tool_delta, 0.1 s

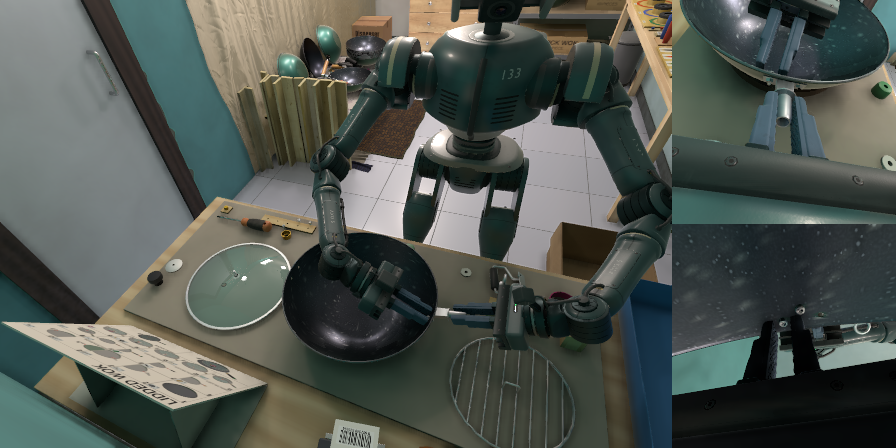R 111 650 394, 83 31 -46, 47 5 88, 15. L 180 643 383, -84 42 35, 39 1 92, 14. Base. Camera 748, -7 69 72, 100 10 0

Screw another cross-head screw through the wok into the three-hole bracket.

R497501503497499487500 L500501503499500500486 B500500500
